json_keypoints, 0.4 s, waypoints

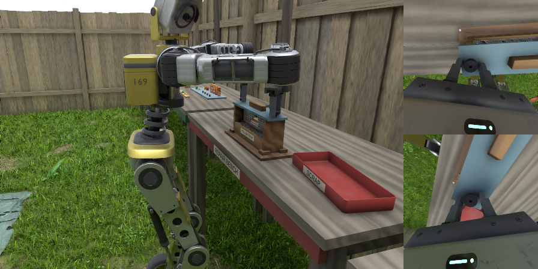R 406 -93 157, 0 0 -100, 67 74 0, 40. L 359 185 157, 0 0 -100, -12 -99 0, 40. Base. Camera 16 -1108 404, 11 95 -30, 99 -12 0
{"right": {"points": [406.3, -92.8, 276.9, 386.1, -115.3, 157.0, 426.3, -71.0, 156.9]}, "left": {"points": [358.1, 185.1, 277.4, 355.0, 155.1, 157.5, 362.2, 214.9, 157.4]}, "base": [0.0, 0.0, 0.000]}

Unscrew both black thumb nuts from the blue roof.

{"right": {"points": [406.2, -93.0, 277.3, 399.4, -100.7, 157.3, 412.8, -85.9, 157.3]}, "left": {"points": [358.2, 185.1, 277.6, 357.4, 174.9, 157.6, 359.8, 195.0, 157.6]}}
